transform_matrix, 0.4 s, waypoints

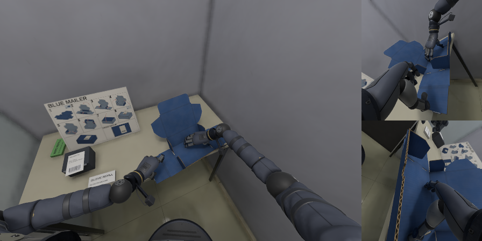R 578 -74 6, 28 5 -96, -12 99 2, 96, tips 15 -26 115, 21 119 116, 4 120 117, -13 120 113, -28 116 94. L 396 125 77, 35 -17 -92, -82 41 -39, 31, tips 16 -15 108, 16 -79 108, 6 -43 74, -10 -40 66, -21 -39 59. Base. Camera 129 5 704, 69 4 -73, 5 -100 0
right matrix: -0.954 -0.121 0.275 0.578 -0.111 0.992 0.051 -0.074 -0.280 0.018 -0.960 0.006; gripper: 0.096; thumb: 0.015 -0.026 0.115; index: 0.021 0.119 0.116; middle: 0.004 0.120 0.117; ring: -0.013 0.120 0.113; little: -0.028 0.116 0.094
left matrix: -0.448 -0.822 0.352 0.396 -0.894 0.414 -0.171 0.125 -0.005 -0.392 -0.920 0.077; gripper: 0.031; thumb: 0.016 -0.015 0.108; index: 0.016 -0.079 0.108; middle: 0.006 -0.043 0.074; ring: -0.010 -0.040 0.066; little: -0.021 -0.039 0.059
base: 0.000 0.000 0.000

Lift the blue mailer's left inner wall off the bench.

right matrix: -0.955 -0.120 0.271 0.577 -0.112 0.993 0.045 -0.075 -0.275 0.012 -0.961 0.001; thumb: 0.017 -0.026 0.115; index: 0.022 0.117 0.117; little: -0.029 0.117 0.093
left matrix: -0.574 -0.749 0.332 0.372 -0.819 0.524 -0.234 0.152 0.001 -0.406 -0.914 0.028; thumb: 0.015 -0.015 0.108; middle: 0.006 -0.044 0.074
